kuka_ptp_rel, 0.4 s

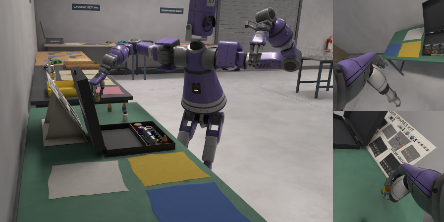R joints 105 121 -93 124 71 -42 28, 314 -505 110, 0 0 -100, 96 -28 0, 16, tips 15 30 124, 24 61 125, 6 62 125, -10 43 56. L joints 40 91 37 121 98 -102 32, 351 364 382, 0 0 -100, -100 0 0, 96, tips 15 12 123, 21 -106 124, 4 -106 125, -13 -107 122. Torso joints 434. Base. Camera 1854 599 556, -88 -38 -27, -41 91 3

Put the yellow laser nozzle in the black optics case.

R: PTP_REL {A1 -0.72, A2 -5.24, A3 1.78, A4 6.86, A5 -4.09, A6 -2.58, A7 4.77}
R: GRIP(1.6)
